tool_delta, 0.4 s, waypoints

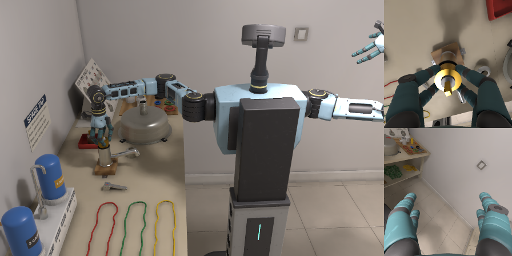R 730 455 1481, -34 53 77, 69 -42 59, 112, tips 19 -66 131, 19 66 131, -19 66 131, -19 -66 131. L -395 833 1363, 0 100 0, 35 0 94, 25, tips 19 20 130, 19 -21 130, -19 -21 131, -19 21 130. Base. Camera 1808, 0 49 87, 100 0 0

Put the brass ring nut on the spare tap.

R500500500 L500499501500500609485t499483493i502530486m502530486r502470486 B500500499
